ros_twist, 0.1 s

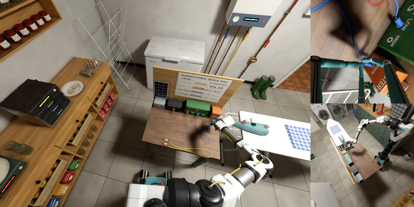R 638 -562 846, 44 -8 -90, 88 -16 44, 6, tips 0 -13 167, 7 2 198, -7 2 198. Base. Camera 48 -8 2001, 56 4 -83, 6 -100 -1

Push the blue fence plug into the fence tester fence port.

twist: {linear: {x: 0.028, y: -0.005, z: 0.002}, angular: {x: 0.00, y: 0.00, z: 0.00}}
gripper: {position: 0.024}
thumb: {thumb_x: 0.000, thumb_y: 0.000, thumb_z: 0.000}
index: {index_x: 0.000, index_y: 0.000, index_z: 0.000}
middle: {middle_x: 0.000, middle_y: 0.000, middle_z: 0.000}
cmd_vel: {linear: {x: 0.000, y: 0.000}, angular: {z: 0.00}}
